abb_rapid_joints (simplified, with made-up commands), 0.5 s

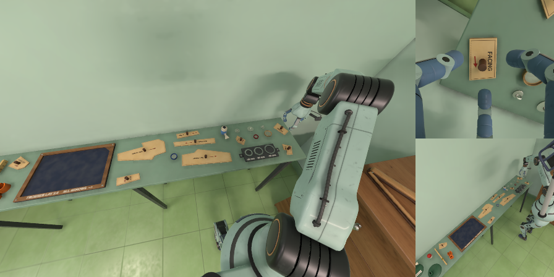R joints 37 51 66 5 57 -130, 496 -386 88, 1 0 -100, 0 100 0, 54, tips 0 -35 147, 31 17 147, -31 18 146. Torso joints 292. Base. Camera 42 200 713, 57 -10 -82, -17 -99 0
MoveAbsJ [37.3,51.2,66.2,5.3,56.9,-130.1], v10, fine, tool0;
g_MoveTo 54.3;
Set_thumb [0.0,-34.9,146.7];
Set_index [30.6,17.4,146.7];
Set_middle [-30.7,17.6,146.3];
Set_torso [292.1];
Set_base [0.0,0.0,0.0];

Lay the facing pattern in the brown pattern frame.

MoveAbsJ [34.5,56.8,61.5,5.0,55.9,-127.2], v150, fine, tool0;
g_MoveTo 29.6;
Set_thumb [0.0,-22.0,143.7];
Set_index [16.3,9.6,142.7];
Set_middle [-17.1,9.7,143.3];
Set_base [0.0,-0.8,0.0];
